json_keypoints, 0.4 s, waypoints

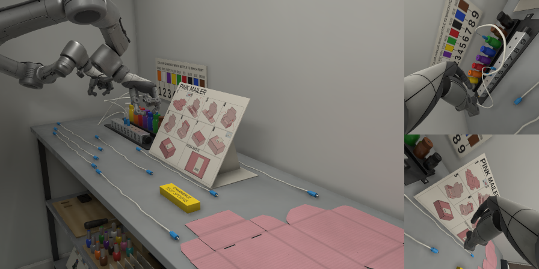R 625 -302 1042, 3 -45 -89, 100 -2 4, 10, tips 17 32 122, 18 70 123, 7 47 80, -11 43 71. L 616 155 1041, 3 47 -88, -100 8 1, 11, tips 17 -31 122, 18 -70 124, 7 -47 80, -11 -43 71. Base. Camera 28 -1536 1361, 53 80 -28, 83 -55 -1
{"right": {"points": [622.0, -248.0, 1148.6, 610.0, -302.2, 1041.1, 640.5, -302.7, 1042.3], "thumb": [16.6, 31.8, 121.9], "index": [18.1, 70.1, 123.3], "middle": [6.6, 46.9, 80.0], "ring": [-10.6, 43.1, 71.0]}, "left": {"points": [612.9, 99.0, 1146.9, 600.8, 156.4, 1041.1, 631.6, 154.0, 1040.8], "thumb": [16.5, -31.4, 122.5], "index": [18.0, -70.2, 123.8], "middle": [6.5, -46.8, 80.0], "ring": [-10.7, -43.1, 71.2]}, "base": [0.0, 0.0, 0.000]}

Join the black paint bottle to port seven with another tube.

{"right": {"points": [585.9, -285.6, 982.6, 573.0, -362.8, 890.4, 603.5, -362.0, 890.4], "thumb": [16.5, 32.4, 121.9], "index": [18.0, 69.8, 123.3], "middle": [6.5, 47.1, 80.0], "ring": [-10.6, 43.0, 71.0]}, "left": {"points": [589.9, 76.8, 982.6, 575.4, 154.3, 890.8, 606.1, 154.0, 890.9], "thumb": [16.7, -31.2, 122.2], "index": [18.2, -70.0, 123.6], "middle": [6.3, -47.2, 79.6], "ring": [-10.7, -43.4, 70.6]}}
